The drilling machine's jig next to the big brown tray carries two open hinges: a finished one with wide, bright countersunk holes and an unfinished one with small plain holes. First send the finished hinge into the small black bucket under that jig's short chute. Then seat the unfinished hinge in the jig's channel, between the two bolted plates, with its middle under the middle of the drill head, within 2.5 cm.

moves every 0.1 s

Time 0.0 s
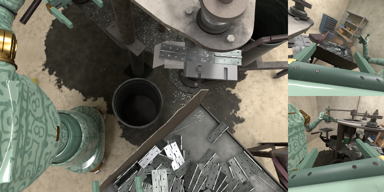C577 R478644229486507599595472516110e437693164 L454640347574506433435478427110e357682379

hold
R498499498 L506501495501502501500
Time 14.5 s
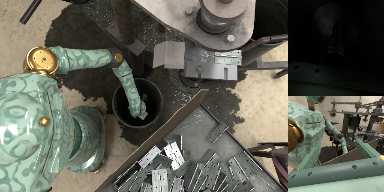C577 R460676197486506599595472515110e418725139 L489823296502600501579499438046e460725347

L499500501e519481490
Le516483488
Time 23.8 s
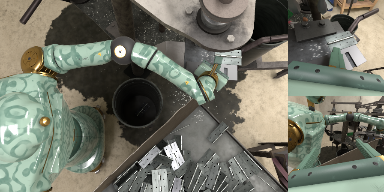C577 R460676197486506599595472515110e418725139 L572696331550556566579502439000e479662327

L507503519
L505504515500500502500
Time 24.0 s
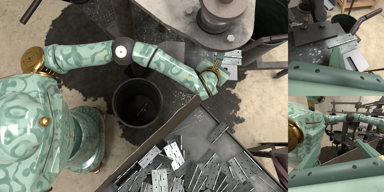C577 R460676197486506599595472515110e418725139 L573697335549557566579503439000e479663327

L503505509
L501506503
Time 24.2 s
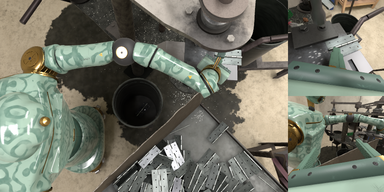C577 R460676197486506599595472515110e418725139 L574699336548558566579504439000e480664327

L499506501
L498504501e500497501
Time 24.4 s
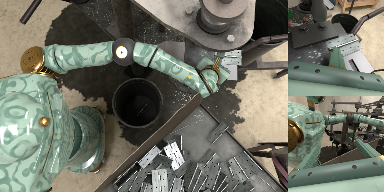C577 R460676197486506599595472515110e418725139 L573699336549557566579503439000e480665327

L497504501499500500500
L493504500
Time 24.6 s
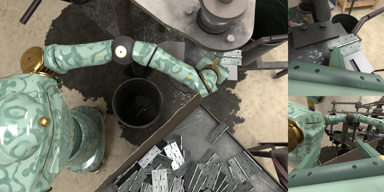C577 R460676197486506599595472515110e418725139 L573699336549557566579503439000e479663328

L487504501499499501500
L481504503
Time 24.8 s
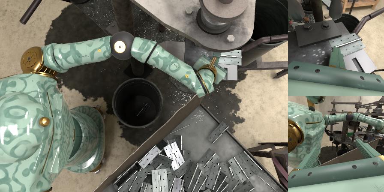C577 R460676197486506599595472515110e418725139 L570699337548557566580503440000e479662331

L476504503500499501500
L473503504500499501500
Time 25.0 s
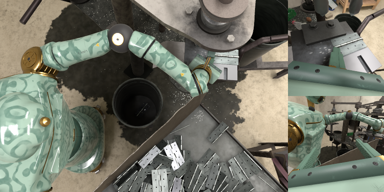C577 R460676197486506599595472515110e418725139 L565699337548557567580503440000e477658336

L471502504499498501500
L471502504
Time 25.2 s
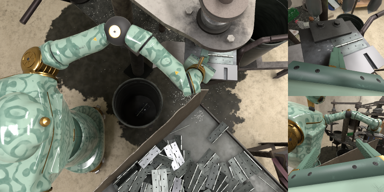C577 R460676197486506599595472515110e418725139 L559699337548557567580503441000e475655341

L471502504
L472502503500499501500
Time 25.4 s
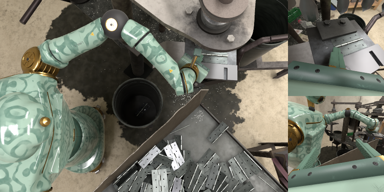C577 R460676197486506599595472515110e418725139 L553699338547557567580502441000e473653345

L475502503500498501500
L480501503
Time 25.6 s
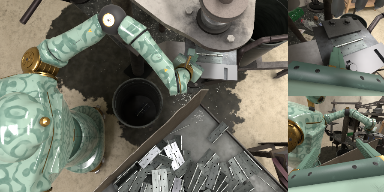C577 R460676197486506599595472515110e418725139 L548700338547557568581503442000e471650348

L485501502e495491505
L490501502
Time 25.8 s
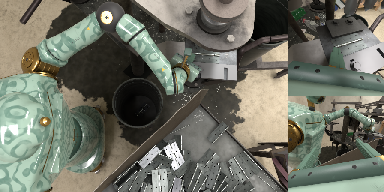C577 R460676197486506599595472515110e418725139 L546700339547557568581503442000e470649349

hold
L498502500
hold
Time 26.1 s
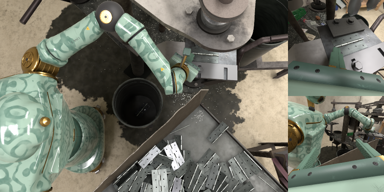C577 R460676197486506599595472515110e418725139 L545700339546557568581503442000e470648349

hold
L497502500
L495504501499501501500
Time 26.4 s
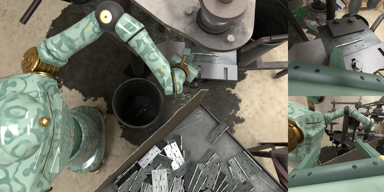C577 R460676197486506599595472515110e418725139 L545700339546557568581503442000e470648349

L492504501
L491504501
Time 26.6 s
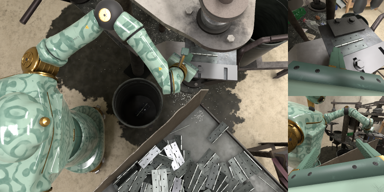C577 R460676197486506599595472515110e418725139 L544700339547557567581503441000e469648350

L492504501
L493504502
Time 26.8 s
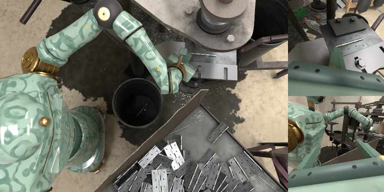C577 R460676197486506599595472515110e418725139 L542700339547557567581503441000e468647351

L494504502
hold
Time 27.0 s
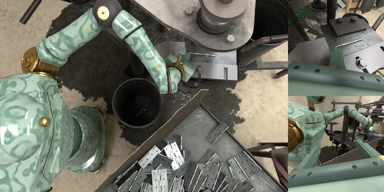C577 R460676197486506599595472515110e418725139 L542700339547557567581502441000e468647351

hold
L498500500499499500500
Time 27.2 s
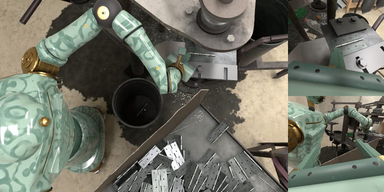C577 R460676197486506599595472515110e418725139 L542700339547557567581502441000e468647352

L498497500
L498494497499500500500
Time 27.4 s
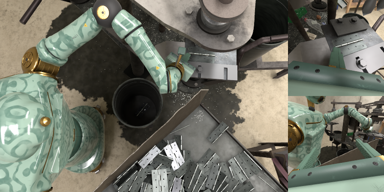C577 R460676197486506599595472515110e418725139 L541700339547558567581502442000e468646352

L497490493
L496489485499501501500
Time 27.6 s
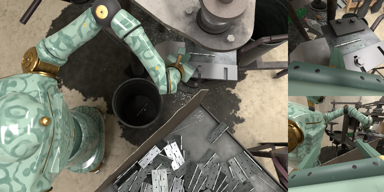C577 R460676197486506599595472516110e418725139 L541698338547558566581501441000e467645351

L496490477498502501535
L495490469497503501500
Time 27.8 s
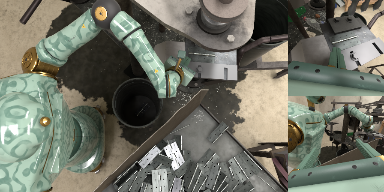C577 R460676197486506599595472515110e418725139 L540695331548560564580501440016e467644349

L494488463496506501540
L495485460495509501540
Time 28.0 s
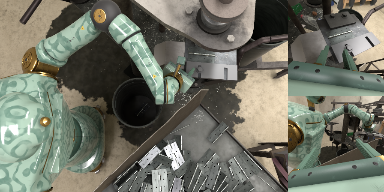C577 R460676197486506599595472515110e418725139 L539693323551562560577500436055e468642346

L496483459494511503540
L497481460494512504535
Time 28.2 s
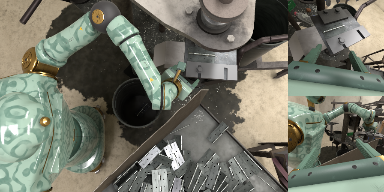C577 R460676197486506599595472515110e418725139 L539690316553564555572499431080e468640343

L499480464495512505500
L500483472496509504500
